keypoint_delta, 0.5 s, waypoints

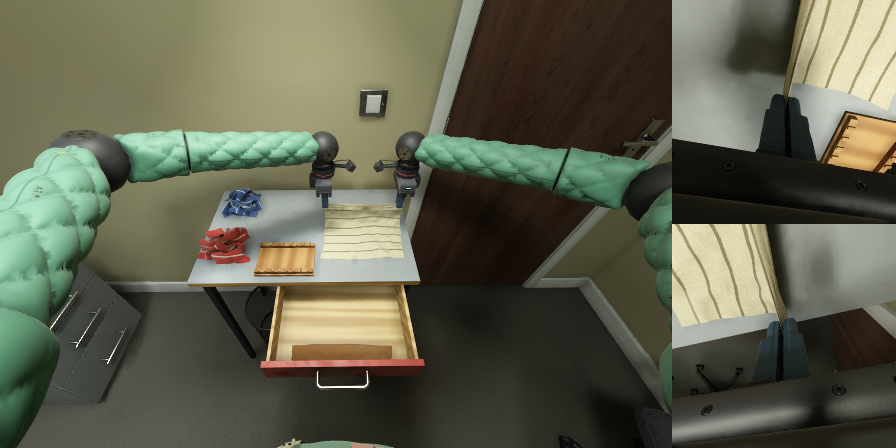R 211 621 684, 0 100 0, 0 0 100, 2. L -37 621 684, 0 100 0, 1 0 -100, 2. Base. Head 0 46. Camera 1517, 0 73 69, 100 0 0

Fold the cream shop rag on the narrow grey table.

R500518465501499505501499496 L500517465498501505498501496 B500500500
